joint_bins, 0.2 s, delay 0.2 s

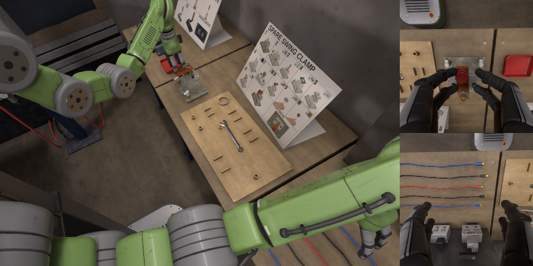R joints 14 10 70 35 115 153 11, 560 -319 270, 0 0 -100, 0 100 0, 126, tips 18 -74 147, 18 74 147, -18 74 147, -18 -74 147. L joints 34 19 28 61 126 140 0, 499 480 150, 0 0 -100, 5 100 0, 32, tips 18 23 146, 18 -24 146, -18 -23 147, -18 23 146. Torso joints 810. Base. Camera 299 -316 817, 15 53 -83, 88 -46 -14

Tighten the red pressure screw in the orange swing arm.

128 127 129 128 128 128 128 255 128 128 128 128 128 128 128 128 128 128 128 128 128 132 122 129 127 129 161 63 128 128 128 128 128 128 128 128 128 128 128 128 128 128 128 128
